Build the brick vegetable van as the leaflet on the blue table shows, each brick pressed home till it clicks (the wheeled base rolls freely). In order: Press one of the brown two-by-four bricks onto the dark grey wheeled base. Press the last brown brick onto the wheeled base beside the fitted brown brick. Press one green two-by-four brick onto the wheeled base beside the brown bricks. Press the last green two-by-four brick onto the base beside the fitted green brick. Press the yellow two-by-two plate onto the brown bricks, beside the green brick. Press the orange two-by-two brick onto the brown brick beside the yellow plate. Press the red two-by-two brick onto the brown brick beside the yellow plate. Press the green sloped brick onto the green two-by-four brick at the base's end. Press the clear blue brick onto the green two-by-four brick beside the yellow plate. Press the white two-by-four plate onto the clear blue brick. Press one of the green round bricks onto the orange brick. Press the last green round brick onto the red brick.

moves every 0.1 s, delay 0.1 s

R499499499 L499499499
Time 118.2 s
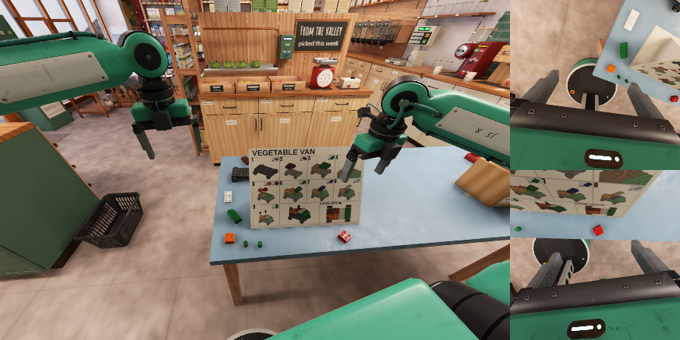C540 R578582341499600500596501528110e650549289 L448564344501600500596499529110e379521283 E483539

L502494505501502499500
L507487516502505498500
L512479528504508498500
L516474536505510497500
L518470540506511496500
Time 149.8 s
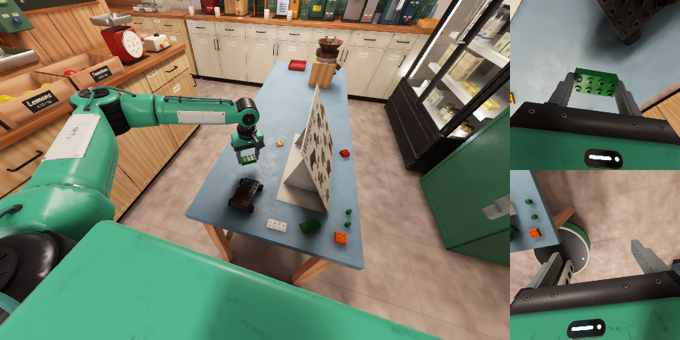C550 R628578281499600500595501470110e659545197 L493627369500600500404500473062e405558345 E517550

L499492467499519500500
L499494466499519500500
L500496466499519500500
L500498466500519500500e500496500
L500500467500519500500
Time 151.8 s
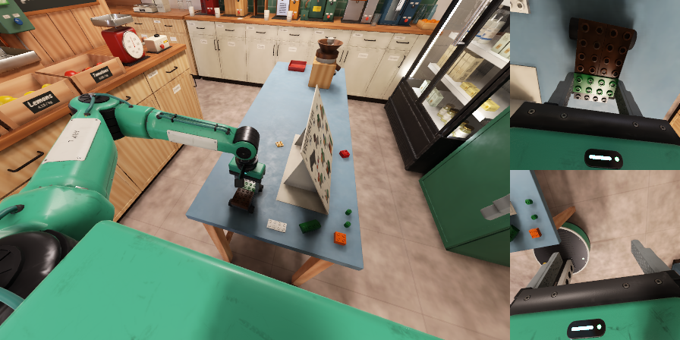C550 R628578281499600500595501470110e659545197 L493633340500600500407500536062e403562344 E517550

L499510499
L499506499
L499501499
L499500498
hold
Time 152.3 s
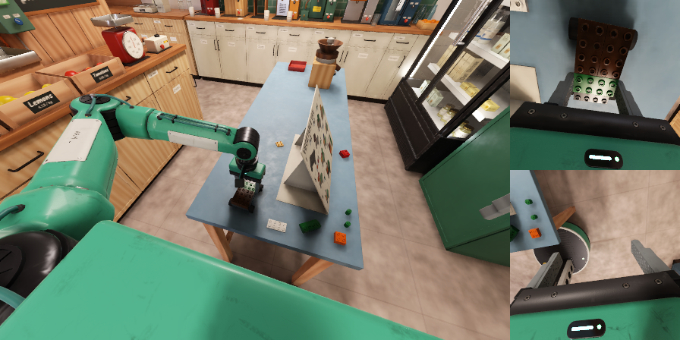C550 R628579281499600500595501470110e659545197 L493633340500600501407500536062e403562344 E517550

hold
hold
hold
L499500499500500500514
hold
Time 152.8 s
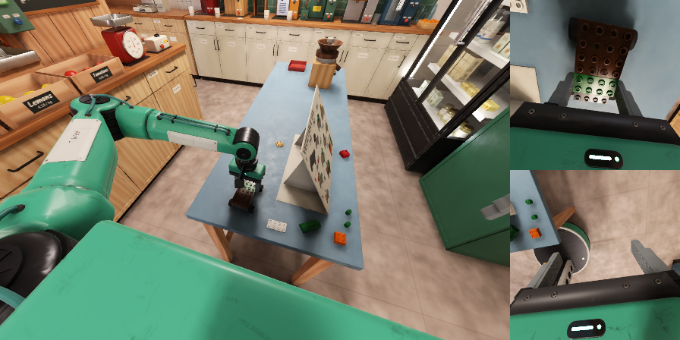C550 R628578281499600500595501470110e659545197 L493633339500600500407500535062e403562344 E517550

hold
hold
L499495500
L499483500
L499476504500497499508
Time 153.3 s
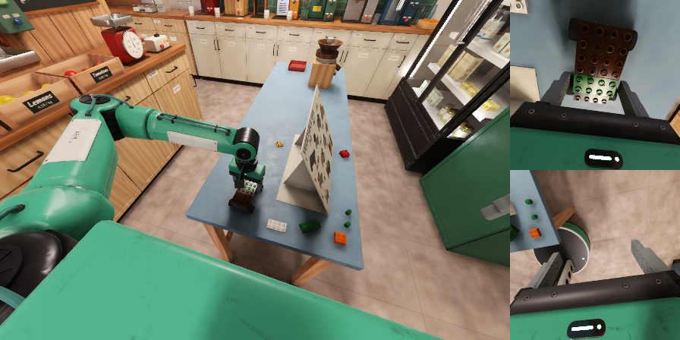C550 R628578281499600500595501470110e659545197 L493633339500600500407499535076e403562344 E517550

L500480513500490500500e499487501
L500489521499484500500
L500495525500481500500
L499497526500480500500
L499498526500481500500
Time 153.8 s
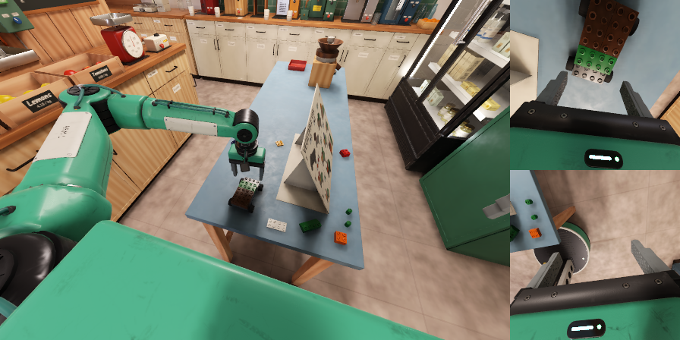C550 R628577281499600500595501470110e659545197 L493624347500600500401500516084e402556344 E517550

L500499526500481500500
L500499526501481500500
L500499526501481500500
L499499526501481500500
L499500526500481500500e508499503
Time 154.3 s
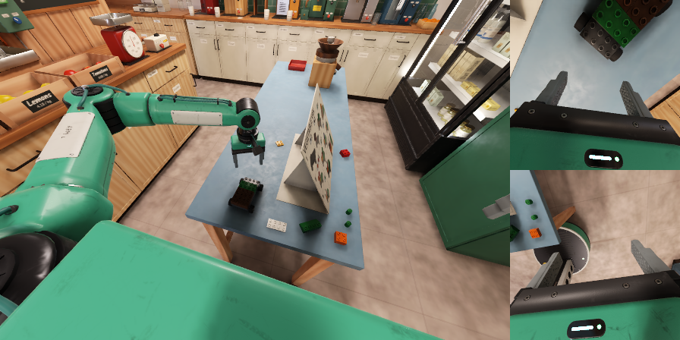C550 R628577281499600500595501470110e659545197 L494623362500600500402500480084e404557345 E517550

L500500526500481500500e507497503
L500499526501481500500
L500500526501481500500
L500500526501481500500
L499500526500482500500
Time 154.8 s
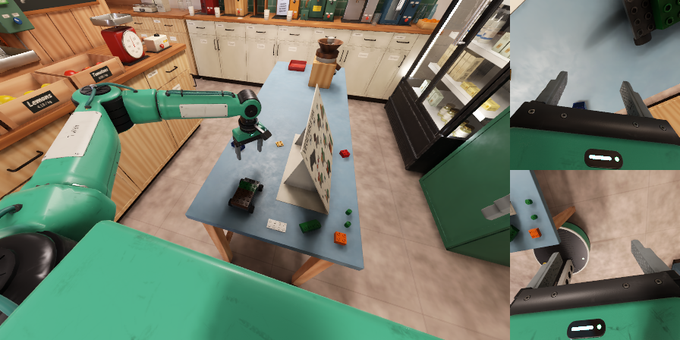C550 R628578281499600500595501470110e659545197 L494624376500600500416500446084e408557346 E517550

L499500526500482500500
L500500526501481500500
L500501526501481500500
L500501526501481500500
L499501526501481500500e513500503
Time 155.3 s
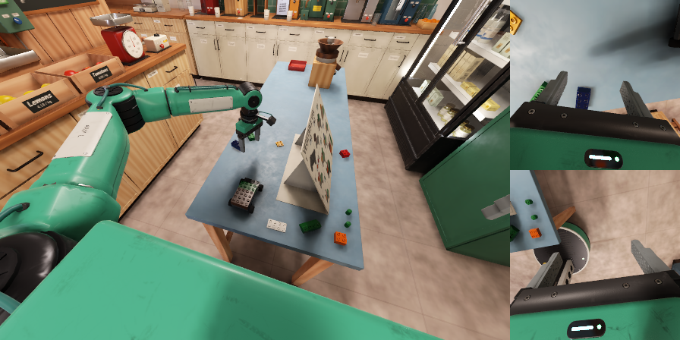C550 R628578281499600500595501470110e659545197 L494625391500600499439499421084e413559348 E517550

L500501525501481500500e514499503
L499502526500481500500e517501504
L500503526500481500500
L500501526501481500500
L500502525501481500500
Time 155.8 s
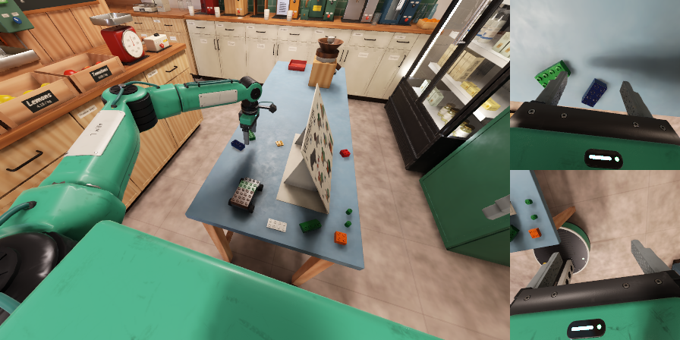C550 R628577281499600500595501470110e659545197 L494625405500600499471499404084e421559350 E517550

L499503525501481500500
L500504525501481500500
L500505525501481500500
L500507524501482500500
L499509521500482500500
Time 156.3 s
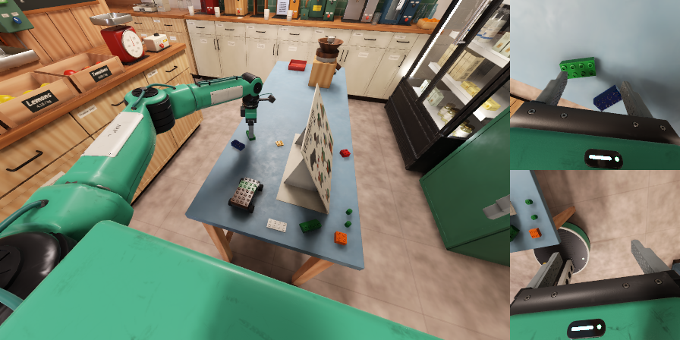C550 R628577281499600500595501470110e659545197 L495627419500600500507500400084e433562352 E517550

L499510514500484500500e523506499
L499509508501488500500e515503499
L499504503501494500500
L498501500501498500500
hold
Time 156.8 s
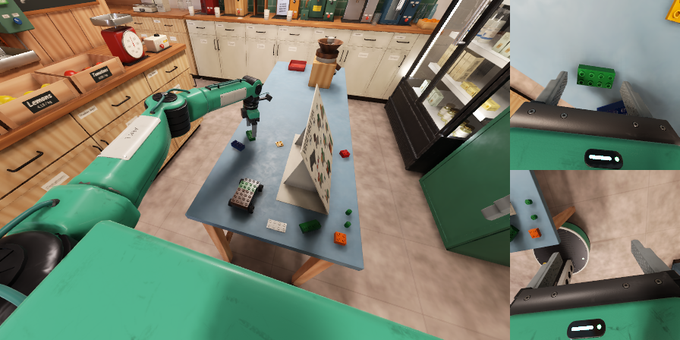C550 R628578281499600500595501470110e659545197 L495633427500600499531500405084e442565352 E517550

hold
hold
L498510497500499500500
L496520496500498499500
L496520497
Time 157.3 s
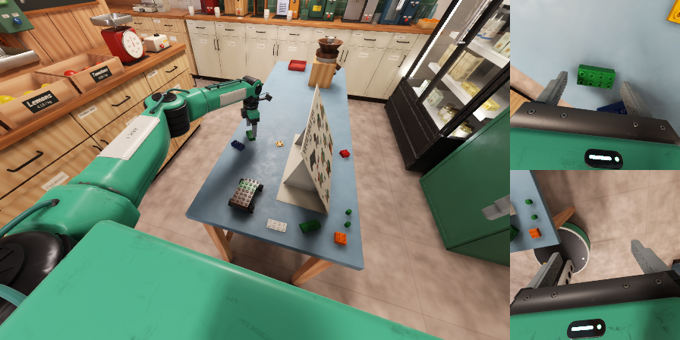C550 R628578281499600500595501470110e659545197 L494634427500600500532500405084e441565352 E517550

L498511499
L499504499
L499501498
hold
L499499499500500500467
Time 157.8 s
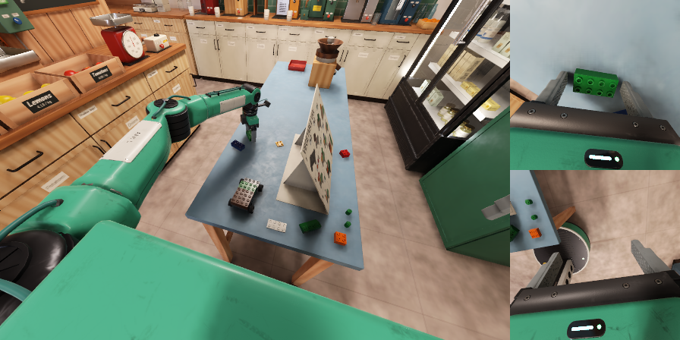C550 R628578281499600500595501470110e659545197 L494640426500600500533500406084e440569351 E517550

hold
hold
hold
L499492499
L499480499
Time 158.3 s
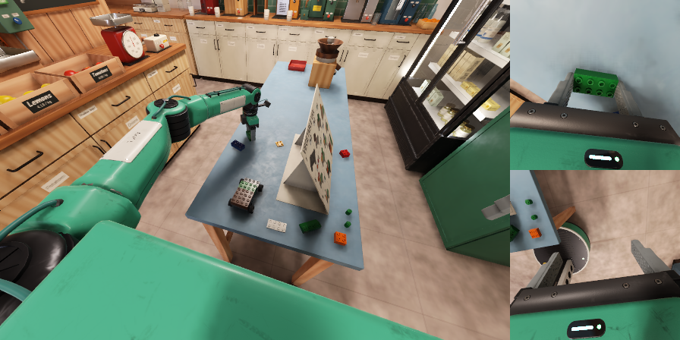C550 R628578281499600500595501470110e659545197 L494640426500600500533500406062e441569351 E517550

L499472491500497500500
L499471475500491500500
L499475461500486500500e466483499
L499482453500485500500e464485496
L500488450499485500500e469490495
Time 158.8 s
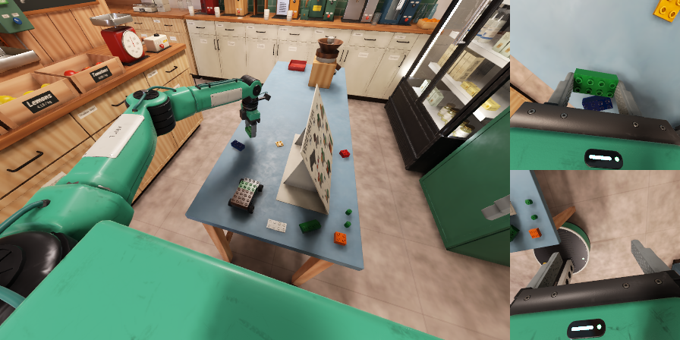C550 R628578281499600500595501470110e659545197 L494629417500600501544501410062e429562351 E517550

L501491449499485500500e472495494
L501492449499485499500e477496495
L500495448499485499500e479496495
L500496449499485500500
L501497448499485500500
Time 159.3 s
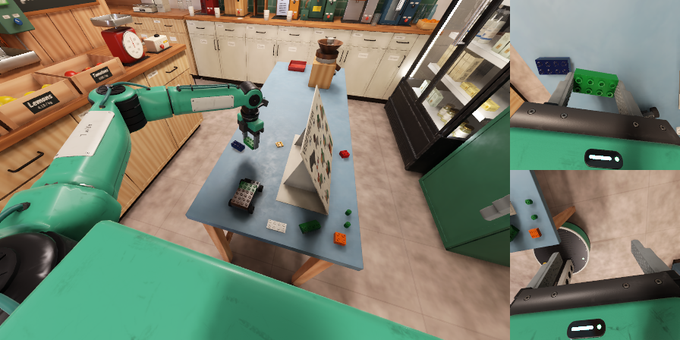C550 R628579281499600500595501470110e659545197 L495624390500600501567501426062e413557348 E517550

L501497448499485500500
L501499448499485500500
L501500449499485500500e493498498
L501501449499485500500
L500503454499486499500
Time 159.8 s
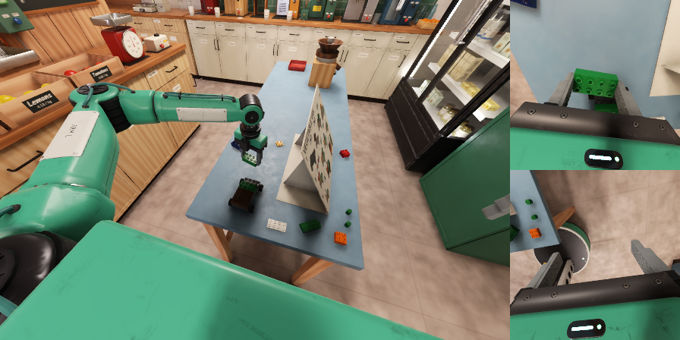C550 R628578281499600500595501470110e659545197 L496623363500600500585501447062e406556346 E517550

L500506464500487499500
L500506478500491500500
L500503490499496500500
hold
hold
